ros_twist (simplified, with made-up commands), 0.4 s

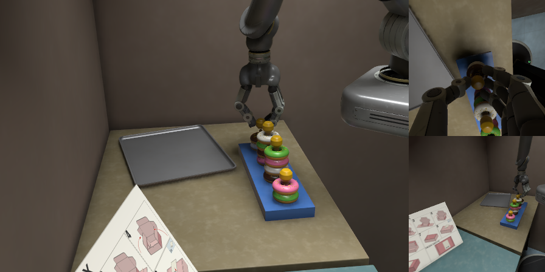R 429 56 120, -2 -1 -100, -89 -45 2, 25, tips 0 -24 175, 30 20 178, 0 25 178, -30 19 177. Camera -207 1144 629, 56 -72 -40, -80 -60 -3

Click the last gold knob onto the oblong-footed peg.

twist: {linear: {x: 0.001, y: 0.000, z: -0.037}, angular: {x: 0.00, y: 0.00, z: 0.00}}
gripper: {position: 0.010}
thumb: {thumb_x: 0.000, thumb_y: -0.005, thumb_z: 0.004}
index: {index_x: 0.000, index_y: 0.000, index_z: 0.000}
middle: {middle_x: 0.000, middle_y: 0.006, middle_z: 0.004}
ring: {ring_x: 0.000, ring_y: 0.000, ring_z: 0.000}
